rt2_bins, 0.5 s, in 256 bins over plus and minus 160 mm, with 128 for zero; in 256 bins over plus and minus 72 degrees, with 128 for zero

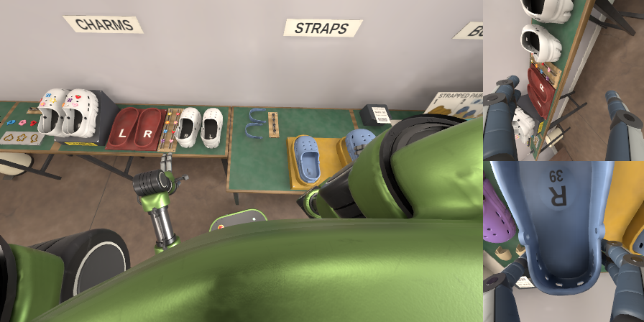R 273 -679 949, 31 -9 -95, 28 96 0, 92, tips 0 -53 145, 12 54 147, -12 57 147. L 413 221 935, 75 0 -66, -66 0 -75, 126, tips 0 75 145, 12 -74 147, -12 -74 147. Base. Camera 89 -16 1620, 39 -10 -92, -25 -97 0

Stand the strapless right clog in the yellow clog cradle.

0 127 127 109 128 126 128 98 128 128 128 128 128 128 128 128 128 128 128 128 128 128 128 0 128 128 128 128 128 128 128 128 128 128 128 128
